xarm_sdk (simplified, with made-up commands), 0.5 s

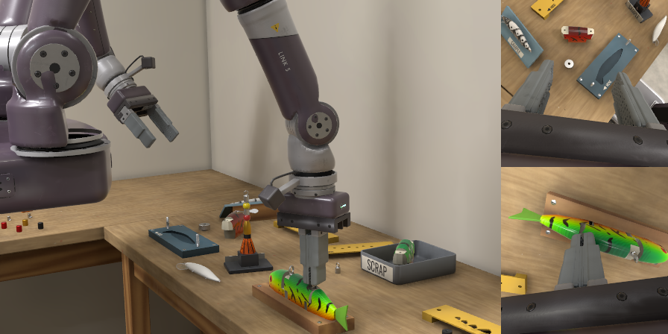R 400 -261 71, 0 0 -100, -52 85 -1, 2. L 370 353 200, 41 -57 -71, -82 -58 -1, 71. Base. Camera -142 -1259 446, 40 90 -18, 91 -41 -3
right.set_servo_cartesian([400.1, -260.9, 71.2, -179.7, 0.0, -148.5])
right.set_gripper_position(17)
left.set_servo_cartesian([370.4, 353.0, 200.0, -179.5, -44.9, -55.0])
left.set_gripper_position(642)
base.move(0.0, 0.0, 0.0)

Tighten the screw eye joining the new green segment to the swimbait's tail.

right.set_servo_cartesian([399.9, -260.4, 70.5, -180.2, 0.0, -211.4])
right.set_gripper_position(0)
left.set_servo_cartesian([370.5, 353.0, 200.0, -179.4, -44.9, -55.0])
base.move(0.1, -0.1, 0.0)
